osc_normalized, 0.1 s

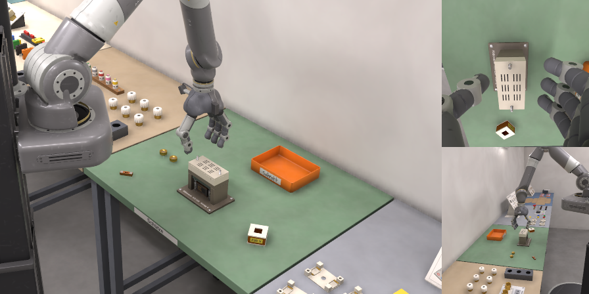R 451 251 168, 1 0 -100, 91 41 1, 73, tips 0 -49 176, 30 47 178, 0 47 178, -30 47 178. Base. Camera 62 -1297 1123, 24 82 -52, 97 -25 4

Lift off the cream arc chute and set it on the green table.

[0.028, -0.080, -0.028, 0.001, 0.000, 0.033, 0.03, 0.000, 0.000, 0.000, 0.000, 0.000, 0.000, 0.000, 0.000, 0.000, 0.000, 0.000, 0.000, 0.000, 0.000, 0.000]
